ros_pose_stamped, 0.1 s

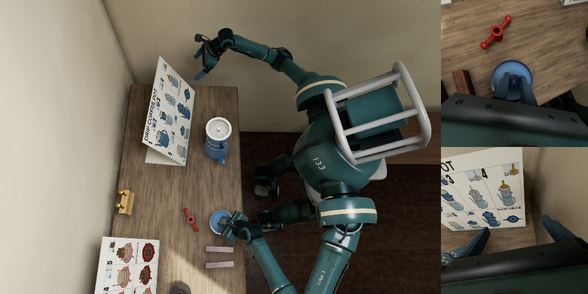R 510 -471 247, 57 2 -82, 3 -100 0, 110. L 404 187 67, 44 -31 -84, -57 -82 0, 22. Base. Camera 487 318 1250, -7 -37 -93, -100 3 6
right_pose: {position: {x: 0.5099, y: -0.4708, z: 0.2471}, orientation: {x: -0.954, y: -0.013, z: -0.299, w: 0.006}}
right_gripper: {position: 0.1100}
left_pose: {position: {x: 0.4037, y: 0.1866, z: 0.0673}, orientation: {x: 0.915, y: -0.289, z: 0.269, w: 0.085}}
left_gripper: {position: 0.0222}
base: {forward: 0.0000, left: 0.0000, turn_left: 0.000}

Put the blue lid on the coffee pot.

right_pose: {position: {x: 0.5096, y: -0.4710, z: 0.2472}, orientation: {x: -0.954, y: -0.013, z: -0.299, w: 0.007}}
left_pose: {position: {x: 0.4025, y: 0.1668, z: 0.1090}, orientation: {x: 0.913, y: -0.295, z: 0.267, w: 0.087}}
left_gripper: {position: 0.0000}
